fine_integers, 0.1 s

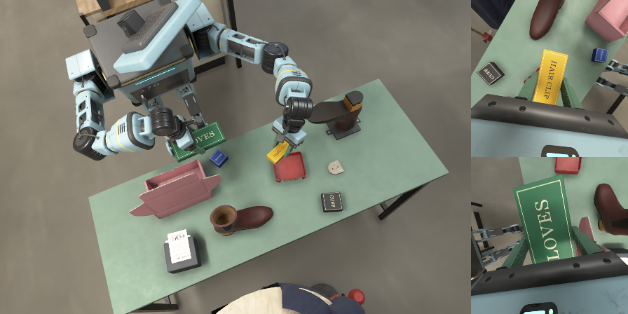R 503 42 306, 0 35 -94, 100 0 0, 84. L 648 309 251, 12 -34 -93, -94 -33 0, 44. Base. Camera 1111 44 1376, -41 8 -91, 41 91 -10
50306,4237,30590,-20291,-20303,-3655,8390,64819,30939,25059,23598,-16703,4442,4400,0,0,0

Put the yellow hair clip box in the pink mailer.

50343,4240,30602,-20292,-20302,-3652,8200,64851,30945,25056,23598,-16703,4453,4200,-1470,-2487,-152
